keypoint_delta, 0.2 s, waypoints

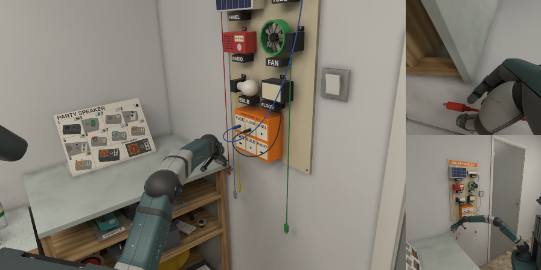R 65 626 1233, 59 78 20, -32 0 95, 11, tips 15 28 125, 15 66 126, 6 43 75. Base. Camera 1454, -3 36 93, 100 7 0

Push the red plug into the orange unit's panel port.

R499502500497500511504500490t500512500i502487500m500500500 B500500499
